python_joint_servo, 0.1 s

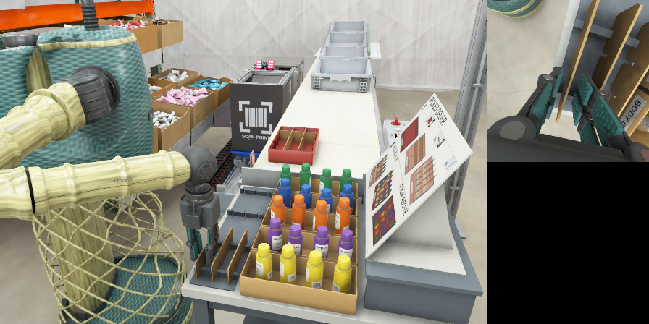R joints 97 102 72 135 -99 -83 -41, 414 -504 51, 0 0 -100, 96 -27 0, 26. Torso joints 571. Base. Camera 522 -1269 631, -1 91 -41, 100 0 -2
arm.servo_j([1.693, 1.779, 1.262, 2.354, -1.721, -1.456, -0.712])
arm.gripper.move(0.026)
torso.move(0.571)
base.move(0.000, 0.000, 0.000)

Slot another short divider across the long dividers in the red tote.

arm.servo_j([1.694, 1.780, 1.263, 2.353, -1.719, -1.457, -0.714])
arm.gripper.move(0.000)
